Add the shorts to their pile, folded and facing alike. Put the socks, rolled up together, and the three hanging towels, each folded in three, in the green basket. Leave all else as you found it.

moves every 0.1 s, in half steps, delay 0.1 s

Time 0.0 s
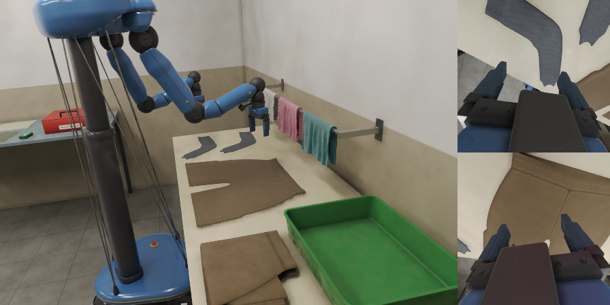C520 R530623641500600500557500417094e458584614 L448623741500600500557500418094e382590703

hold
B500500495
B500500483
B500500468
B500500454
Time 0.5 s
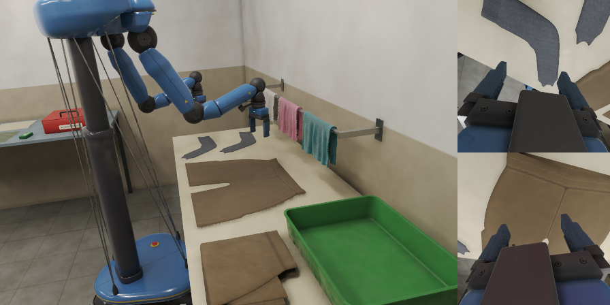C520 R531623634500600500552500415094e457584610 L453623737500600500552500415094e386590702

B500500442
B500500434
B500500431
B500500433
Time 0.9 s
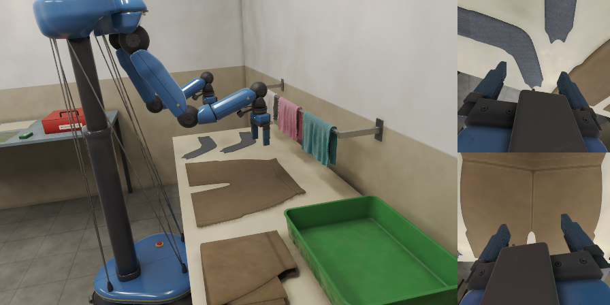C520 R528623602500600500535500406094e451584594 L472623719500600500535500406094e399590698

B500500439
B500500448
B500500460
B500500474
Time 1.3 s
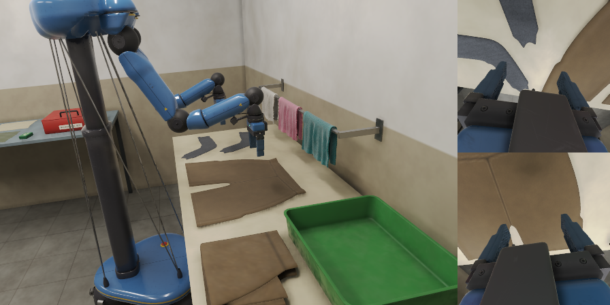C520 R521623577500600500519500402094e444584581 L485623702500600500519500402094e409590693

B500499490
L500500502 B500493500
B500483502
B500471500
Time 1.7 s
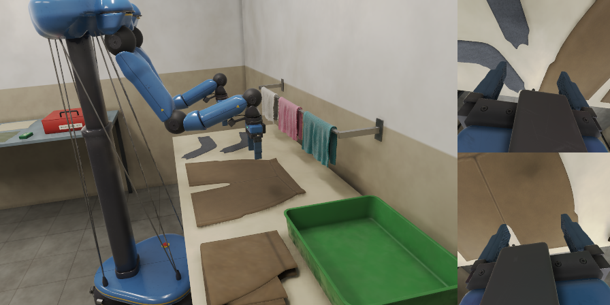C520 R520623573500600499518499402094e443584577 L486624698500600499518499402094e411590689

B500461499
B500454500
B500449500
B500448500
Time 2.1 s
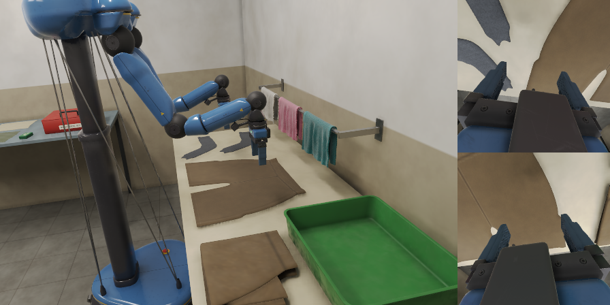C520 R524623552500600500518500402094e447584558 L490623677500600500518500402094e414590670

B500449500
B500454501
B500460501
B500468500
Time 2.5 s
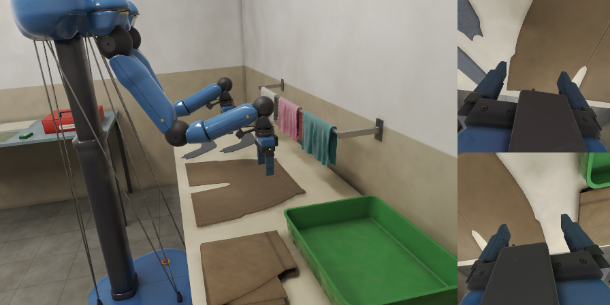C520 R528623532500600500518500402094e451584537 L493623657500600500518500402094e418590649

B500477499
B500489500
hold
hold
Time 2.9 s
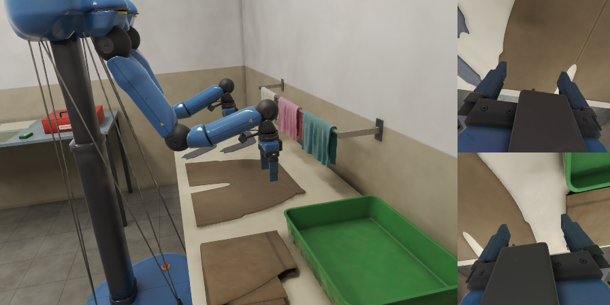C520 R529624525500600501518501402094e452584531 L495623650500600501518501402094e419590643

hold
hold
hold
R498502489 B500500500
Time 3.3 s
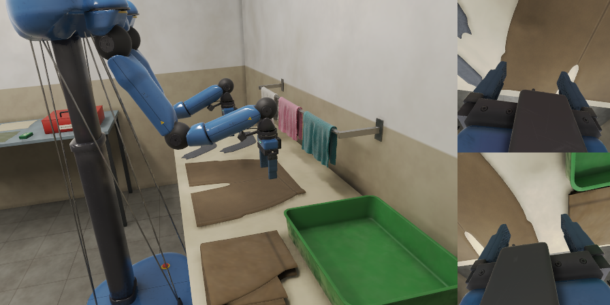C520 R529623527500600500518500402094e452584532 L494623652500600500518500402094e419590644

R477502468
R457500446500502498500
R447500434
R445502430500502498500
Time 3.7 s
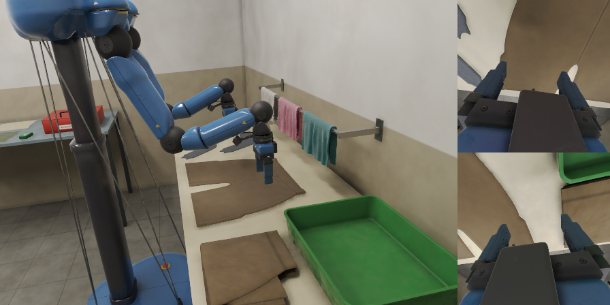C520 R521623517501600500517500401094e445587528 L494624652500600500518500402094e419590643

R446502428500504500500
R448504428500504500500
R450504428
R449502430500502498500
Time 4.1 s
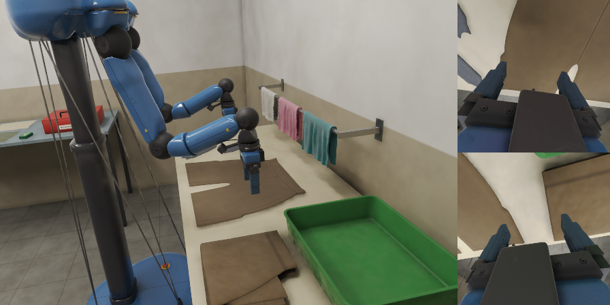C520 R509624501502600501515501401094e436590525 L494623651500600500518500402094e419590644

R447500430
R447502430498502500500
R447502430498504500500
R447502430
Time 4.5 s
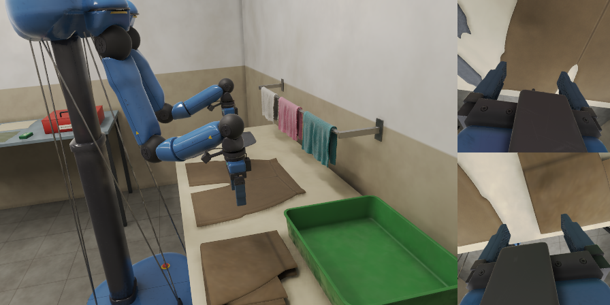C520 R498625485503600501513500401094e430592522 L494623652500600500518500402094e419590644

R447504430500502498500
R449504430
R449502430500502500500
R447500430500504500500
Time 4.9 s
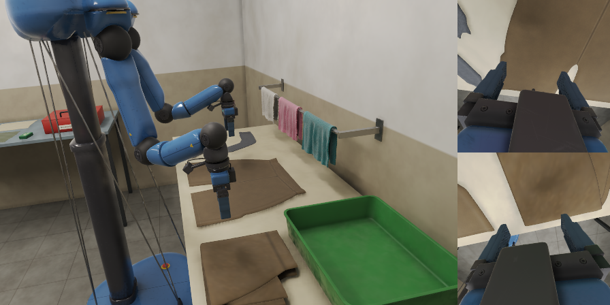C520 R486625470504600502512501401094e427592519 L494623652500600500518500402094e419590644

R447502430
R450502435498502500500
R470500460
R490500486
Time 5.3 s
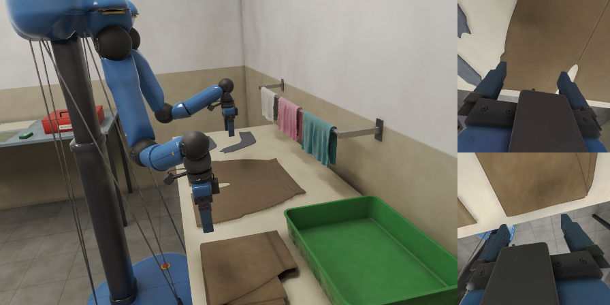C520 R476626457505600501510501400094e425591515 L494623651500600500518500402094e419590644

R500500500500500500500
hold
hold
B500500501
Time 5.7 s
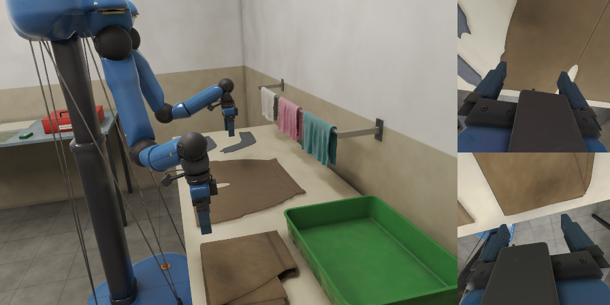C520 R476626457505600501510501401094e425591515 L494623652500600500518500402094e419590644

B500499507
B500498518
B500498532
B500497545
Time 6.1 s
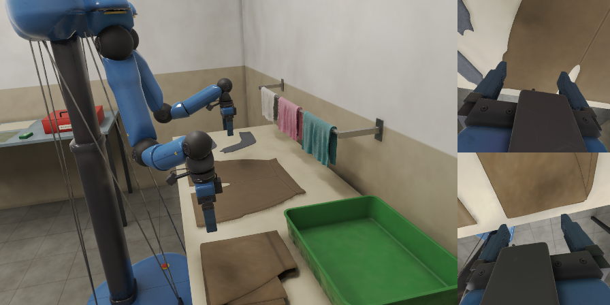C520 R483626462505600502515501401094e429591517 L491623657500600500523500403094e416590645

B501496555
B501495563
B501494569
B501494573
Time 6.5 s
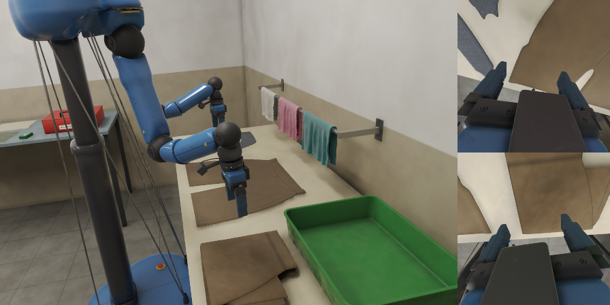C520 R505626482505600503534501406094e441591525 L476623675500600500541500409094e405590649

B501494574
B500494572
B500494568
B501495562
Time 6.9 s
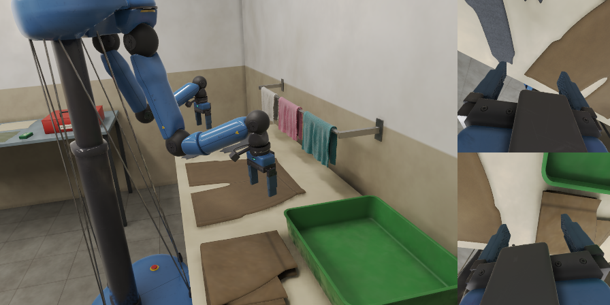C520 R525626509504600503553501415094e453591538 L454623691500600500560500420094e391590650

B501496554
B501497543
B500498530
B500499518
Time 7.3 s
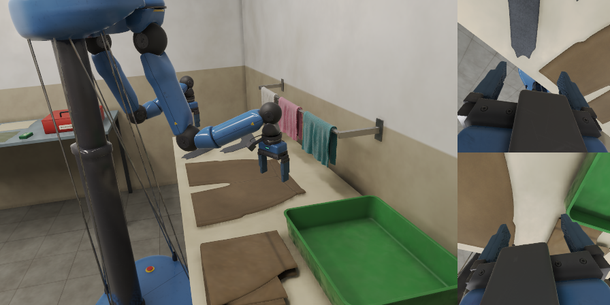C520 R535626528503600504564501423094e460591547 L440623699500600500570500429094e382590649

hold
hold
hold
hold
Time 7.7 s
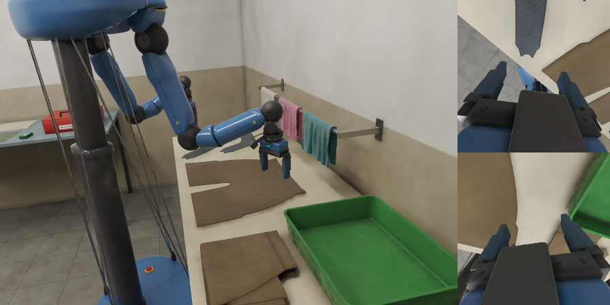C520 R535626530503600504565501424094e460591548 L438623699500600500571500430094e381590649

hold
hold
R500506500e500506500 L500506500e500506500
R500518500e500520500 L500518500e500520500
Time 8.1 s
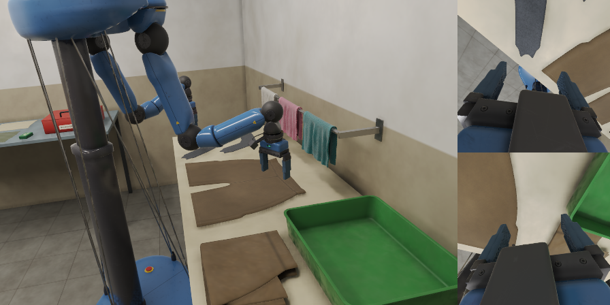C520 R535626530503600504565501424094e460592548 L438624699500600500571500430094e381590649

R500532500e500534500 L498534500e500534500
R500546500e498542500 L500546500e498542500
R500554500e496544501 L500554500e498544498
R500548500e498542500 L500548500e498542498
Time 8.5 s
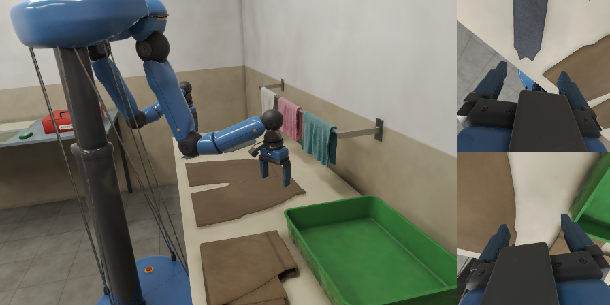C520 R535636530503600504565501424094e459600548 L438634699500600500571500430094e381599649

R500538500e500540500 L500538500e500540500
R500538500e500540500 L500536500e500540500
R500540500e500540500 L500540500e500540500
R500538500e500540500 L500538500e500540500
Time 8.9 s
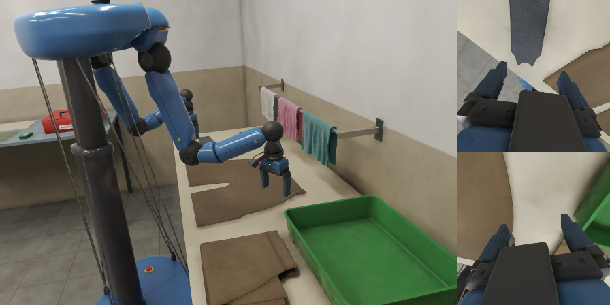C520 R535645530503600504565501424094e459609548 L438643699500600500571500430094e381608649

R500538500e500540500 L500538500e500540500
R500534500e502540500 L500534500e500540500
R498522500e504536499 L498522500e502536502
hold
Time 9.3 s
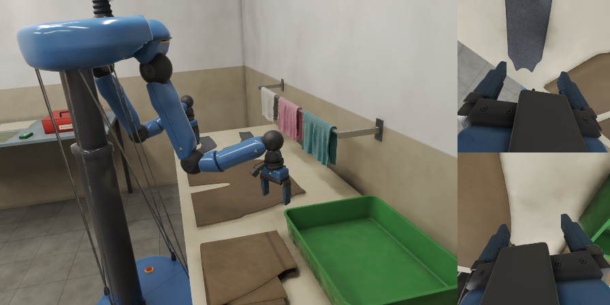C520 R535653530503600504565501424094e460618548 L438650699500600500571500430094e381616649

L500500500
R500500498
hold
hold
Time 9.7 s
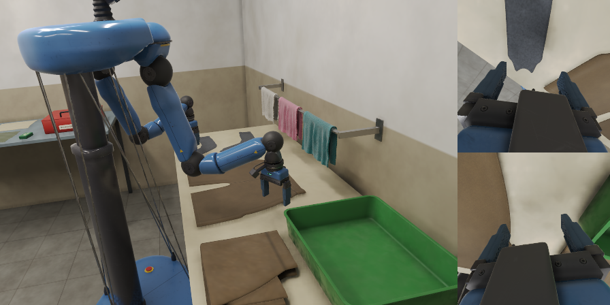C520 R535653530503600504565501424094e460618548 L438650699500600500571500430094e381617649

R504502537500504500497 L500504490500506500497
R507502574500510500495 L500506478500510500495
R509502589500510500500 L500506476500512500500
R509502587500510498500 L500506476500512500500
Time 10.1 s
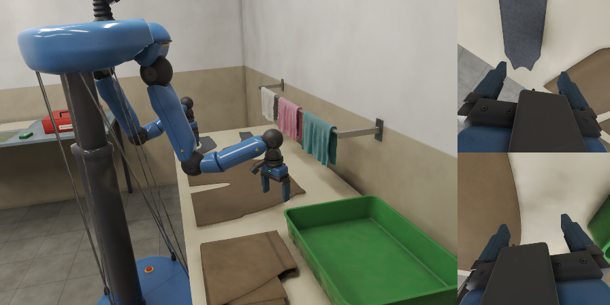C520 R537653542504600503561501421094e459618551 L438651696500600500567500425089e380617647

R509502587500510498500 L500506476500512500497
R507502587502510498495 L500506476500512500495
R509502587502510500500 L502506476500512500500
R509502587502512500497 L500506476500512500497
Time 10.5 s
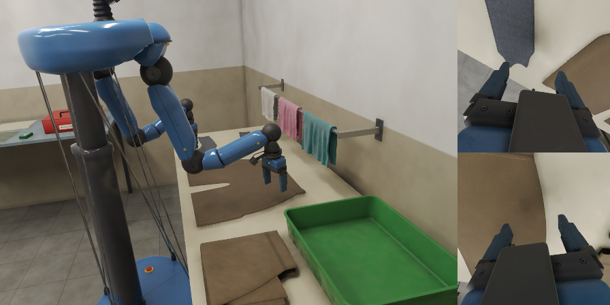C520 R539653561505600503555500416084e460618556 L439652690500600500559500420084e378618644

R509502587502512498500 L501506474500512500500
R510502585500510498497 L501506474498512500497
R510502585500510498500 L500506476498512500500
R508502585502510500500 L500506476500512500500
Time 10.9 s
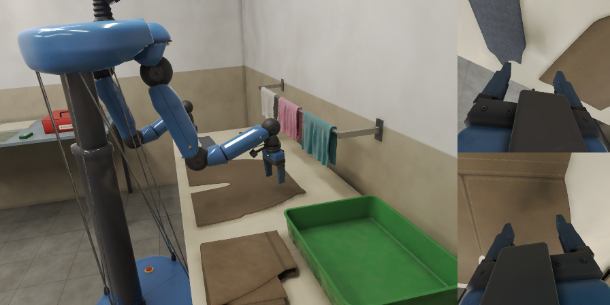C520 R541654581506600503547500412078e463617561 L439654685500600500552500414078e376619642

R510502585502510500500 L500506476500512500500
R510502585500510498495 L500506476500512500495
R510502585500510498500 L502506476500514500500
R507502587502510498500 L500506476500514500500
